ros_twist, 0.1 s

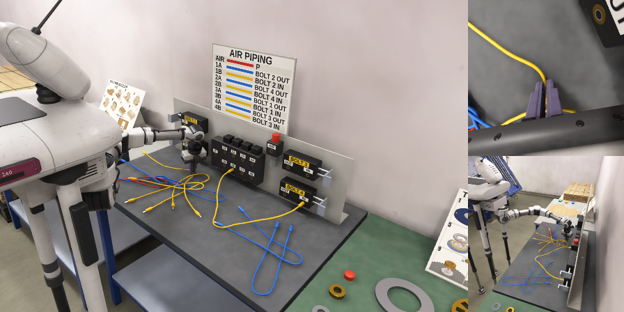R 843 229 867, 6 20 -98, 95 -32 -1, 5. Base. Camera -150 -853 1705, 69 57 -46, 65 -76 4

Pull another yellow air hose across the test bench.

twist: {linear: {x: 0.000, y: 0.031, z: 0.113}, angular: {x: 0.00, y: 0.00, z: -0.05}}
gripper: {position: 0.000}
cmd_vel: {linear: {x: 0.000, y: 0.000}, angular: {z: 0.00}}
